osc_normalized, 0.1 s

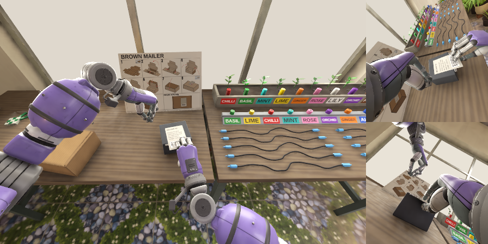R 485 10 79, 84 20 -50, 49 12 87, 9, tips 15 34 124, 21 58 125, 4 58 125, -13 57 122. L 561 120 153, 0 0 -100, -51 86 0, 0, tips 14 -38 124, 21 -48 125, 4 -49 125, -12 -51 122. Base. Head -1 45. Camera 162 -1 531, 71 -1 -71, -1 -100 0

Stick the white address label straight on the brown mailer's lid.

[0.000, 0.000, 0.000, 0.000, 0.000, 0.000, 0.96, 0.000, 0.006, 0.000, 0.000, -0.011, 0.000, 0.000, -0.009, 0.000, 0.000, -0.010, 0.000, 0.000, 0.000, 0.000, 0.000, 0.000, 0.000, 1.00, 0.000, 0.000, 0.000, 0.000, 0.000, 0.000, 0.000, 0.000, 0.000, 0.000, 0.000, 0.000, 0.000, 0.000, 0.000, 0.000, 0.000]
